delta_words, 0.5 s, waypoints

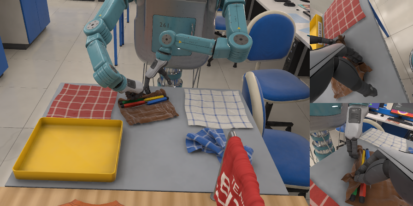R -64 642 994, -10 86 50, 99 3 16, 0, tips 13 38 125, 18 49 125, 4 48 126. L 52 651 1080, 37 93 1, 85 -34 40, 86, tips 15 4 124, 21 -97 125, 4 -98 126. Base. Camera 685, 3 56 83, 100 -5 0

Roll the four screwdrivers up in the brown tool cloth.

Rt503520493i501488495m500494497 L right 6 up 9 near 8 tipaway 2 tipleft 1 close 1t500500500i500500500m500500500 B500500500
